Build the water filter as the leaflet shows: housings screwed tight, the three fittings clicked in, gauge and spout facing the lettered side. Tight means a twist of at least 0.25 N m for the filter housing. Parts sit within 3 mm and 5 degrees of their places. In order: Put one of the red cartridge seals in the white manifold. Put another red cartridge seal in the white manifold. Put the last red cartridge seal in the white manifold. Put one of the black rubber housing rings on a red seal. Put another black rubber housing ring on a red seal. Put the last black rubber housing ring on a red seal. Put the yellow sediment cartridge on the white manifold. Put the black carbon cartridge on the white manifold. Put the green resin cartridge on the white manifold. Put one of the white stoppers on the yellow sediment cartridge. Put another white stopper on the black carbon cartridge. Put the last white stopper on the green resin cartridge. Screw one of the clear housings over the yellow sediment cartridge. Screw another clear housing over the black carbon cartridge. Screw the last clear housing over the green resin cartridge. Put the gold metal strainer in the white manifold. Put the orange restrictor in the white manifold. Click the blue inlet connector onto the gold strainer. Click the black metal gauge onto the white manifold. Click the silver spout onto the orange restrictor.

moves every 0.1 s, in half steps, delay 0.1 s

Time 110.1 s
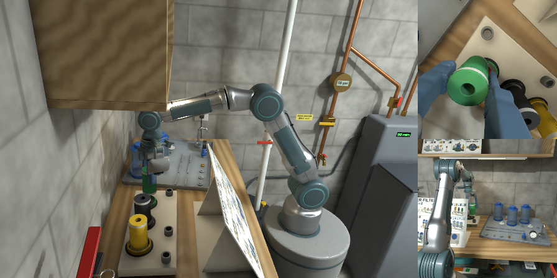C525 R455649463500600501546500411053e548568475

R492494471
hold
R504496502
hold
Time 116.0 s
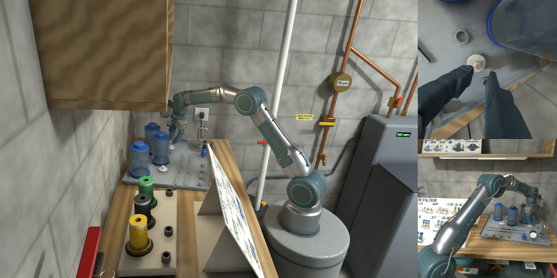C525 R456665596476595521431468565023e546582527

hold
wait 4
R502496496
hold
R502498496
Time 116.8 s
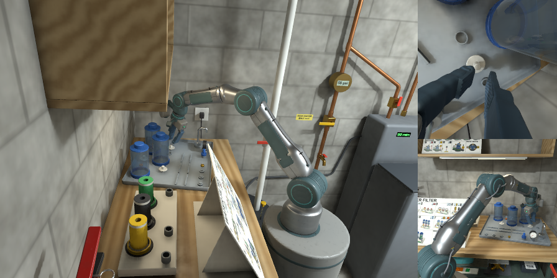C525 R456665596476595522431468564023e546582527

hold
hold
R500510494
R500522492
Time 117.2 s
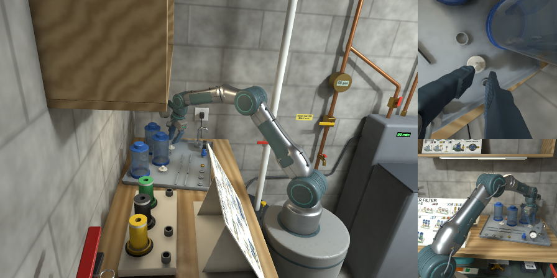C525 R456665596476595522431467564023e545582527

R502530493
R503530494
R503524494
R503514494
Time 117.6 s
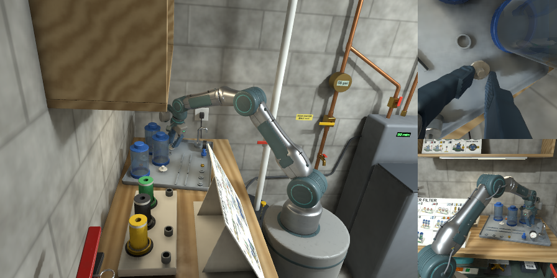C525 R456673595476595522431468564023e544583527

R503506497
hold
hold
R501498499501500499486
